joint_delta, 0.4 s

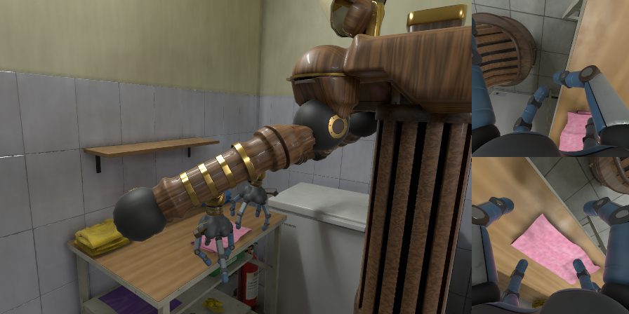R joints 55 68 -110 128 52 -86 -15, 524 -155 73, 16 3 -99, -5 100 2, 157, tips 0 -92 179, 85 0 179, 0 85 179, -85 0 179. L joints 58 68 -114 128 59 -89 -51, 451 180 44, -4 3 -100, 61 80 0, 20, tips 0 21 176, 139 0 163, 0 -19 174, -137 0 165. Torso joints 382. Base. Camera -132 897 592, 56 -81 -17, -82 -58 3

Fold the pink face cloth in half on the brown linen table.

R524505490516484525475470t500514500i481500500m500481500r519500500 L490490519499499488544513t500506503i507500494m500492504r491500492 B500500500
